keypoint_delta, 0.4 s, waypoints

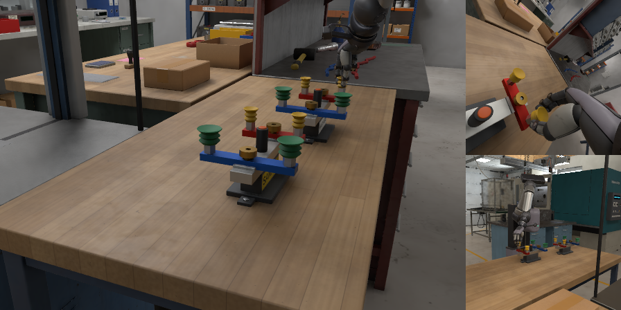R 268 205 1018, -2 100 3, 2 -3 100, 17, tips 13 25 104, 20 54 105, 5 55 104, -9 36 47. Base. Camera 1204, 1 37 93, 100 -2 0

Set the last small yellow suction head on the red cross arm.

R501511500500499515498500485t502524490i498485494m500487495r500500500 B500500500
